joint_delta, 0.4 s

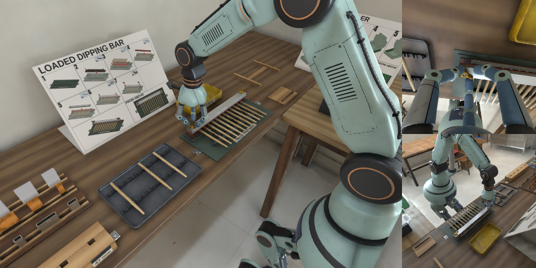R joints 7 22 99 2 48 112, 477 -58 61, 0 0 -100, -49 -87 0, 21, tips 0 -19 147, 16 9 147, -16 9 147. Torso joints 162. Base. Camera 85 504 634, 39 -62 -68, -84 -55 2

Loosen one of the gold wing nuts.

R496500500495496340501t500500500i500501500m500500500 B500500500
